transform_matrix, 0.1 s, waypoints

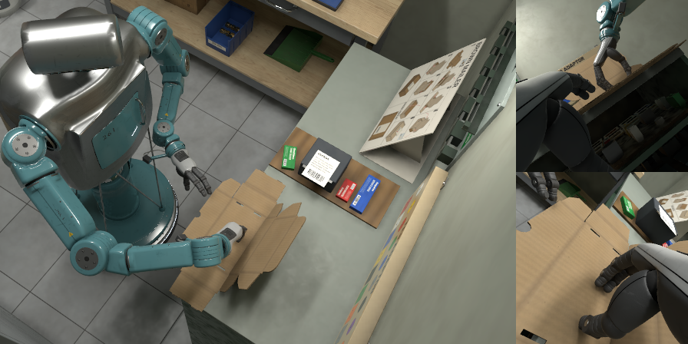R 585 -92 868, 2 -1 -100, 11 99 -1, 46, tips 15 16 124, 21 76 126, 4 79 126. L 399 18 807, 70 -33 -63, -62 16 -77, 96, tips 15 28 114, 21 -122 114, 4 -121 116. Base. Camera 815 -506 2209, -19 43 -88, 85 52 8
right matrix: -0.994 0.110 0.025 0.585 0.109 0.994 -0.013 -0.092 -0.026 -0.011 -1.000 0.868; gripper: 0.046; thumb: 0.015 0.016 0.124; index: 0.021 0.076 0.126; middle: 0.004 0.079 0.126
left matrix: -0.360 -0.618 0.699 0.399 -0.929 0.164 -0.333 0.018 0.091 -0.769 -0.633 0.807; gripper: 0.096; thumb: 0.015 0.028 0.114; index: 0.021 -0.122 0.114; middle: 0.004 -0.121 0.116
base: 0.000 0.000 0.000

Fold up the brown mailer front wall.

right matrix: -0.993 0.114 0.018 0.584 0.113 0.992 -0.048 -0.092 -0.023 -0.046 -0.999 0.853; gripper: 0.053; index: 0.021 0.093 0.126; middle: 0.004 0.077 0.126
left matrix: -0.111 -0.565 0.817 0.403 -0.992 0.014 -0.125 -0.015 0.060 -0.825 -0.562 0.772; thumb: 0.015 0.028 0.113; index: 0.021 -0.121 0.114
base: 0.001 0.000 0.000
